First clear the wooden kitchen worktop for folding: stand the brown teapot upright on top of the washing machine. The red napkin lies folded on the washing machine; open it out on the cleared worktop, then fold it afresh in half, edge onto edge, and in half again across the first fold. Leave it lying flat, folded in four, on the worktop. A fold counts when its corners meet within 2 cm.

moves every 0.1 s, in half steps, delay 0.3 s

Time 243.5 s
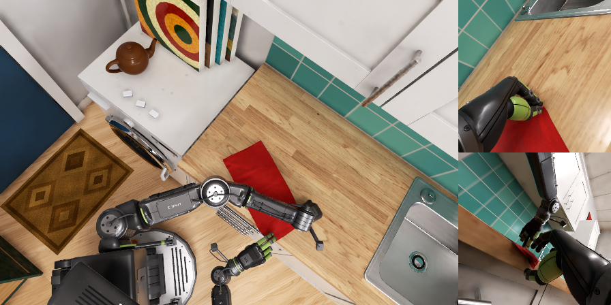C571 R566791258577539550532408522047t515516624i524578625m506578625r490540566l479539560e521781153 L601787274490599489412486455000t515462626i524451625m508450627r490457556l478458551e510730292

hold
hold
hold
hold
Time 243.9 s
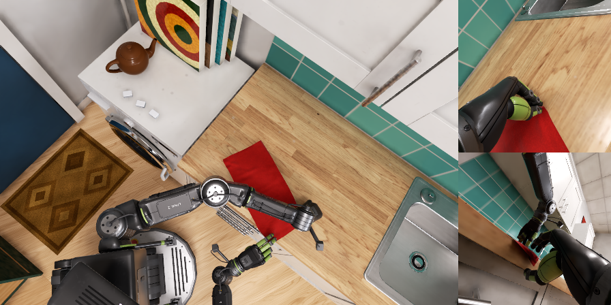C571 R566793257579532552526405517047t515516624i524578625m506578625r490540566l479539560e520783153 L601787274490599489412486455000t515462626i524451625m508450627r490457556l478458551e510730292

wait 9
R498496504
R498494508
R496492510
R498490508
R498486504e506490506
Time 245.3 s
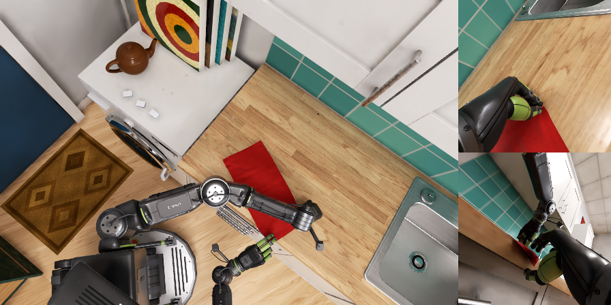C571 R566793258579531552526405517047t515516624i524578625m506578625r490540566l479539560e520784153 L601787274490599489412486455000t515462626i524451625m508450627r490457556l478458551e510730292

R498484500
R496482498
R496484496
R496484494
